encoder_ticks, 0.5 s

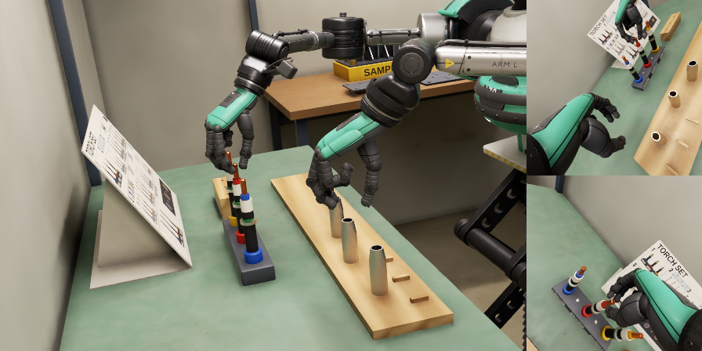R joints 103 17 -88 70 71 -67 39, 647 1 170, -1 -1 -100, 96 29 -1, 12, tips 15 33 124, 24 60 125, 6 61 125, -10 40 66, -21 40 59. L joints 125 74 -110 106 98 -58 1, 523 289 180, 0 1 -100, -87 50 1, 34, tips 15 -22 124, 24 -71 125, 6 -71 125, -10 -40 66, -21 -39 59. Torso joints 248. Base. Camera 774 1106 519, -15 -93 -32, -97 20 -12
3218,2247,1050,2840,2860,1287,2494,12,15,33,124,24,60,125,6,61,125,-10,40,66,-21,40,59,3467,2888,801,3249,3165,1385,2061,34,15,-22,124,24,-71,125,6,-71,125,-10,-40,66,-21,-39,59,248,0,0,2048

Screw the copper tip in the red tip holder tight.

3148,2175,1216,2557,3179,1231,1627,3,15,38,124,24,57,125,6,57,125,-10,40,65,-21,40,60,3468,2889,801,3249,3165,1384,2061,34,15,-22,124,24,-72,125,6,-71,125,-10,-41,65,-22,-39,59,248,0,0,2048
